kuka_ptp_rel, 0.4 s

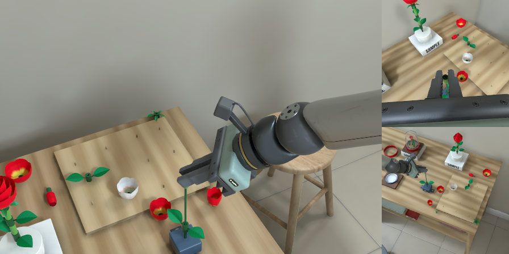R joints -9 28 -55 116 106 20 86, 532 -359 218, 61 -45 -65, -59 -81 1, 10. Torso joints 485. Base. Camera 764 122 849, -32 -64 -69, -90 44 1

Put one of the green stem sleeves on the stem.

PTP_REL {A1 -0.86, A2 5.68, A3 -2.02, A4 1.61, A5 10.99, A6 4.77, A7 -7.70}
GRIP(8.0)
